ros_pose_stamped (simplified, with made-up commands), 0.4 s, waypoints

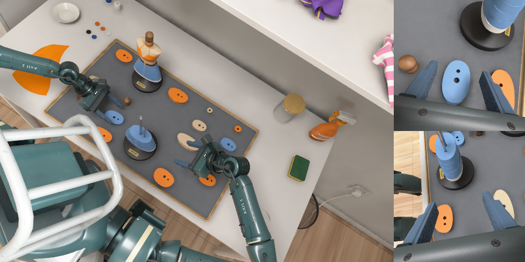R 361 -178 172, 1 71 -70, 100 -2 -1, 67. L 382 132 59, 8 -70 -71, -99 -11 0, 64. Base. Camera 60 -212 1074, 40 4 -92, 51 -84 18
right_pose: {position: {x: 0.3614, y: -0.1782, z: 0.1725}, orientation: {x: -0.658, y: -0.646, z: -0.273, w: 0.274}}
right_gripper: {position: 0.0667}
left_pose: {position: {x: 0.3825, y: 0.1322, z: 0.0590}, orientation: {x: 0.688, y: -0.616, z: 0.284, w: 0.255}}
left_gripper: {position: 0.0637}
base: {forward: 0.0000, left: 0.0000, turn_left: 0.000}

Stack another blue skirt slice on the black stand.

right_pose: {position: {x: 0.3613, y: -0.1781, z: 0.1725}, orientation: {x: -0.658, y: -0.646, z: -0.273, w: 0.274}}
left_pose: {position: {x: 0.3805, y: 0.1311, z: 0.0247}, orientation: {x: 0.690, y: -0.616, z: 0.284, w: 0.254}}
base: {forward: -0.0001, left: 0.0001, turn_left: 0.000}
